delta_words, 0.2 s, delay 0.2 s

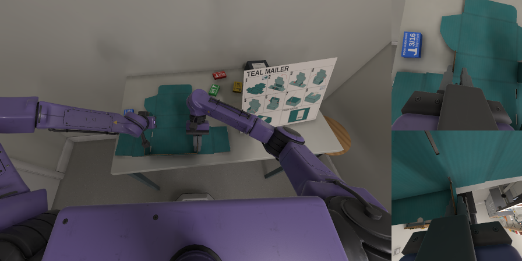R 7 624 254, -1 77 -64, 100 0 -1, 7. L -217 612 389, 0 81 59, 100 0 0, 22. Base. Head -2 61. Camera 676, 0 88 48, 100 0 0

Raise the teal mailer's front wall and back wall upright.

R down 2 away 1 tipaway 0 close 7 L down 1 away 4 tipnear 7 B500500500 E501500
